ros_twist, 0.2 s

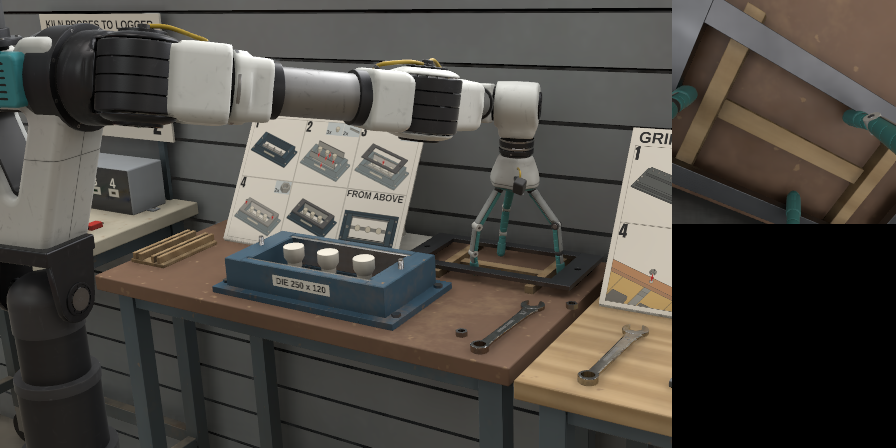R 677 -452 866, 1 6 -100, 12 99 7, 142, tips 0 -97 196, 53 43 204, -52 42 205. Base. Camera -872 -963 1467, 83 47 -30, 47 -88 -6

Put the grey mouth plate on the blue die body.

twist: {linear: {x: 0.000, y: 0.000, z: 0.000}, angular: {x: 0.00, y: 0.00, z: 0.00}}
gripper: {position: 0.175}
thumb: {thumb_x: 0.000, thumb_y: -0.022, thumb_z: -0.012}
index: {index_x: 0.005, index_y: -0.005, index_z: 0.000}
middle: {middle_x: -0.006, middle_y: -0.010, middle_z: -0.002}
cmd_vel: {linear: {x: 0.000, y: 0.000}, angular: {z: 0.00}}
